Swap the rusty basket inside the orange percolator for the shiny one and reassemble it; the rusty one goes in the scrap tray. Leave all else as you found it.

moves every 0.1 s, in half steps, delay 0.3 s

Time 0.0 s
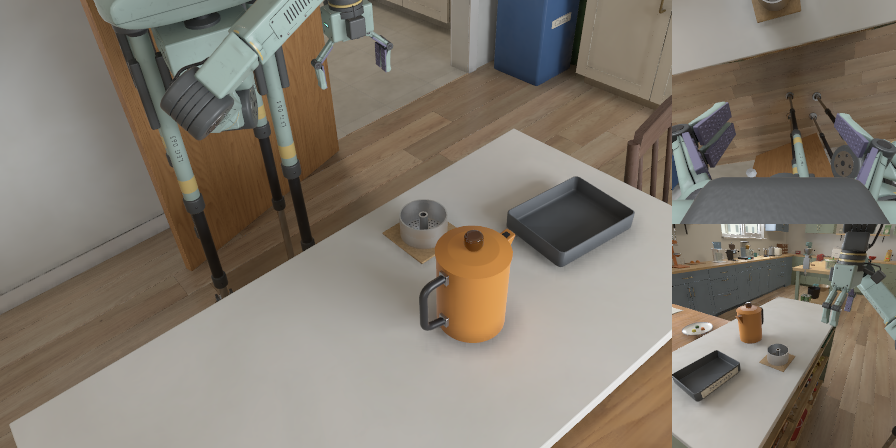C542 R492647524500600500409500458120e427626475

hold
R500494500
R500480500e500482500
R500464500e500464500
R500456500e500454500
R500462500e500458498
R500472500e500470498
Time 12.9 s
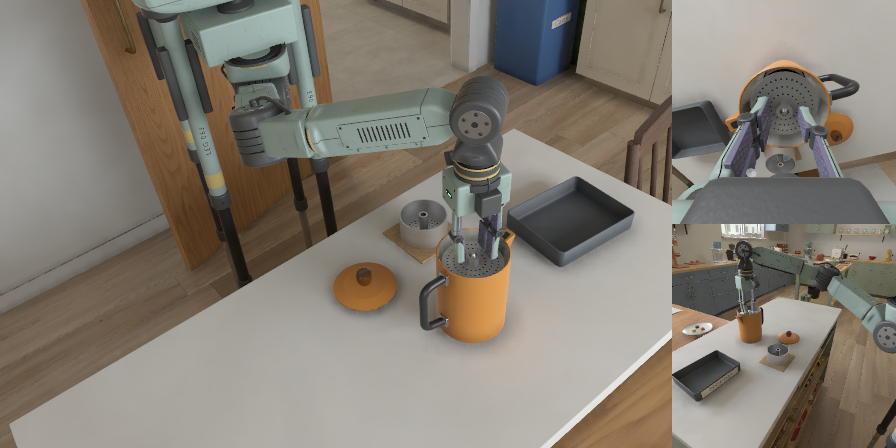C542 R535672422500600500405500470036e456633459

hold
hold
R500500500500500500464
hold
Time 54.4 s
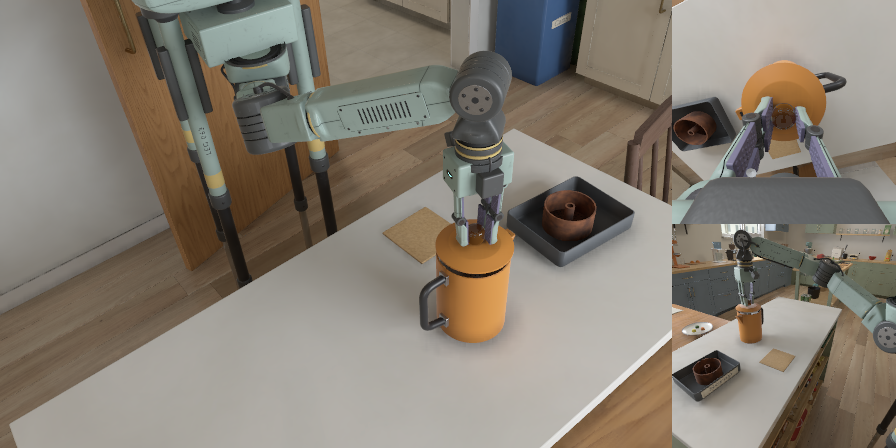C542 R535662422500600499405500470028e458629461

R500510500
R500510500
R500510500
hold
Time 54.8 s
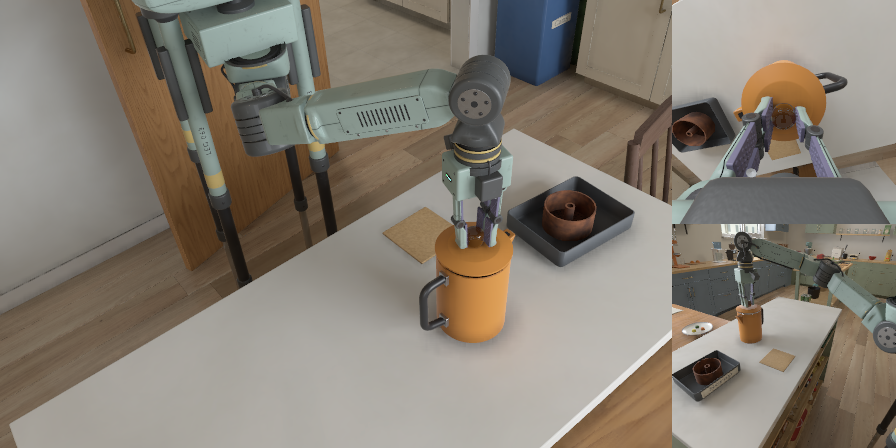C542 R535664422500600499405500470028e457629460

hold
R500502500500500500518
hold
hold
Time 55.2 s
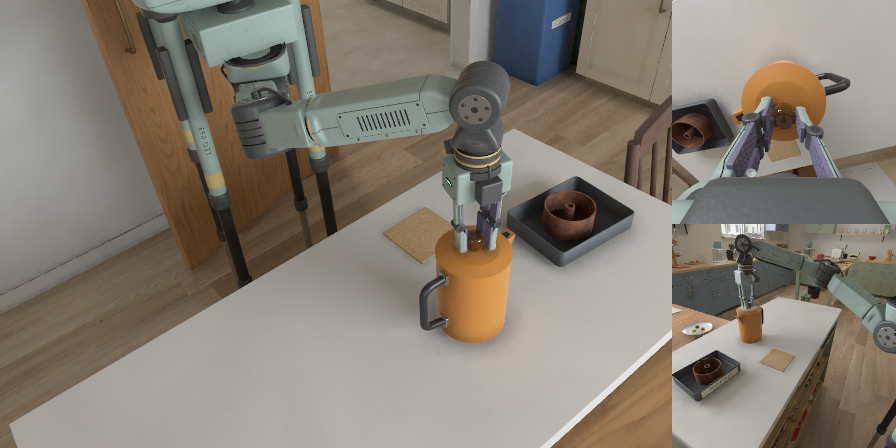C542 R535665422500600499405500470028e457630460

hold
hold
hold
hold
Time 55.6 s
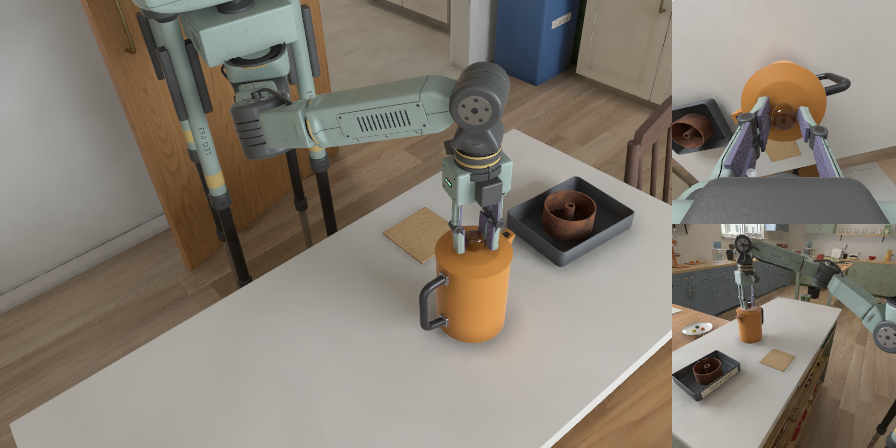C542 R535666422500600499405500470040e457630460

hold
R500480500500500500540
R498458502500500500540
R492436510500500500540
R483432523500500500540
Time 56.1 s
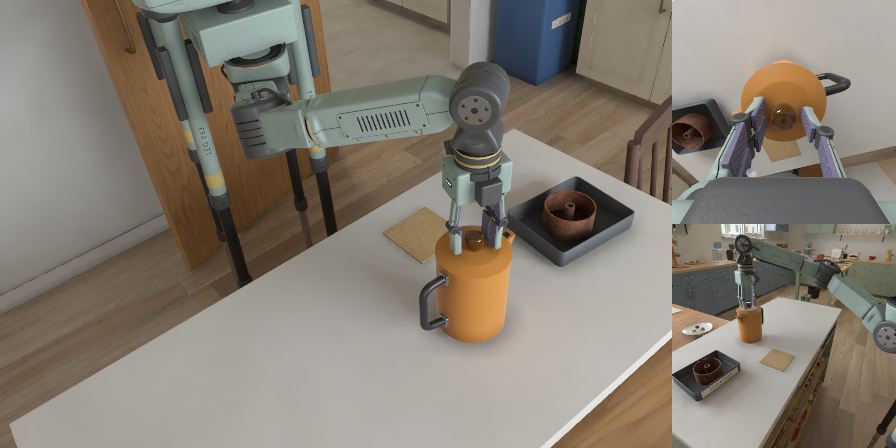C542 R535665422500600500405500470046e457630460

R468440543500500500540
R454458560500500500540
R454474558502500500540
R460482548502500500533e448480506
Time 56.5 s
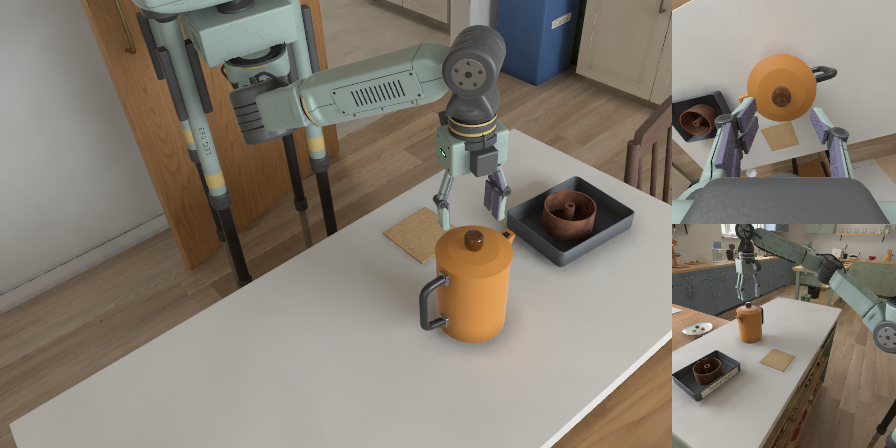C542 R533653426500600499405500470074e457625462

R475490531
R487496518
R496500508
hold
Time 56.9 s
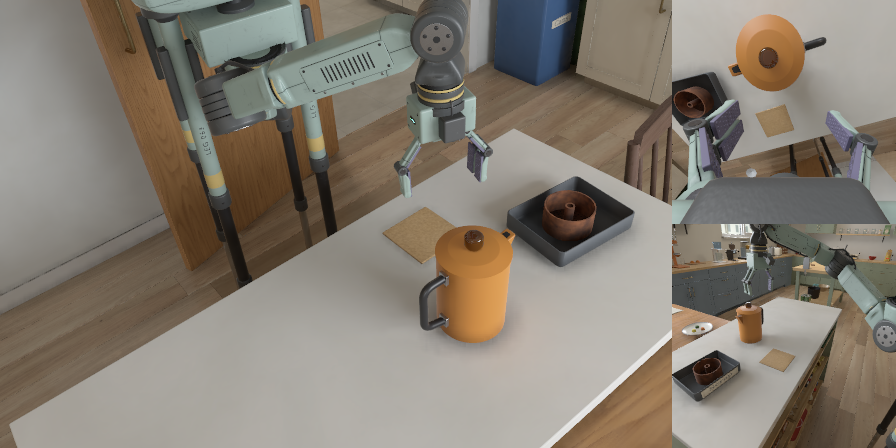C542 R524647437501600499405500470109e445620463

R500500500
hold
hold
hold
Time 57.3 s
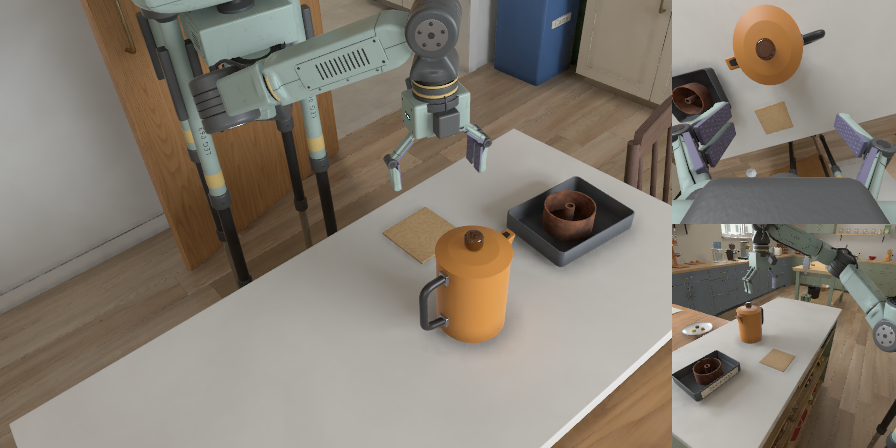C542 R523647438501600500405500470120e442619464

hold
hold
hold
hold
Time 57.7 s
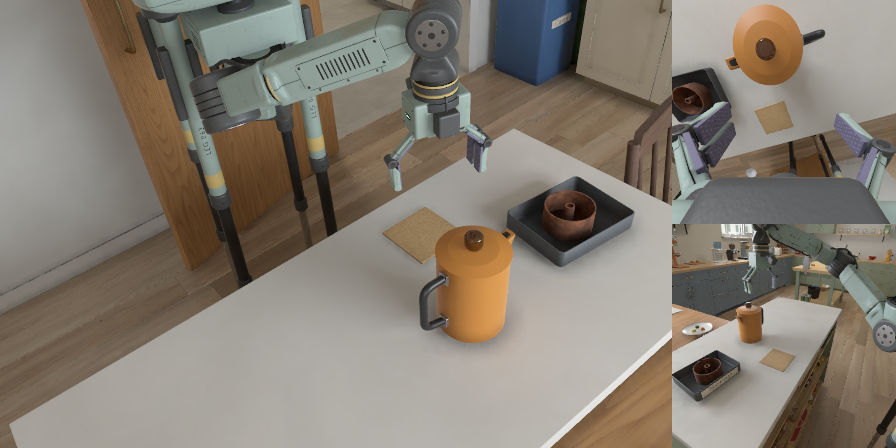C542 R523647438500600500405500470120e443619464

hold
hold
hold
hold
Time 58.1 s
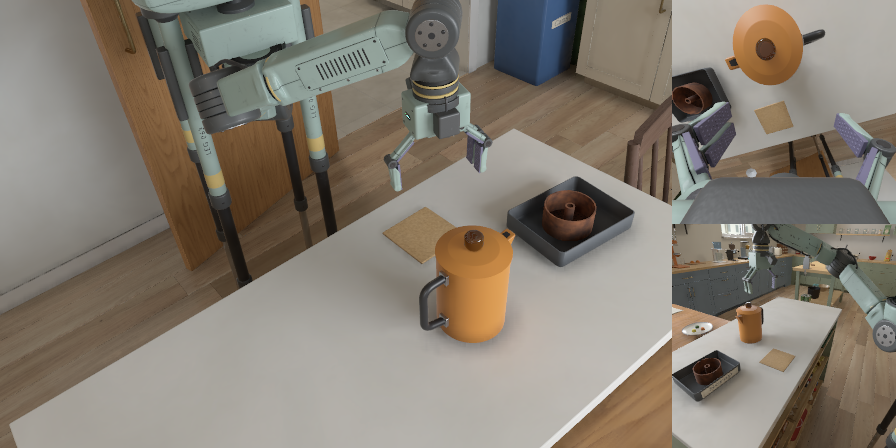C542 R523647438500600500405500470120e443619464

done
